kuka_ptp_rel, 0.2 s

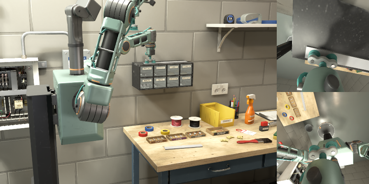R joints 165 2 58 69 -44 -110 99, 315 26 1607, 0 0 -100, 0 -100 0, 40. L joints 127 21 -18 31 42 -93 22, 608 568 1374, 1 1 -100, 100 1 1, 0. Torso joints 837. Camera -116 -1303 1641, 32 92 -23, 95 -32 0

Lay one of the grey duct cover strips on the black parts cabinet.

R: PTP_REL {A1 -0.01, A2 0.05, A3 -0.03, A4 0.01, A5 -0.02, A6 -0.02, A7 -0.02}
L: PTP_REL {A1 0.07, A2 -0.03, A3 0.03, A4 0.14, A5 0.12, A6 0.10, A7 -0.08}
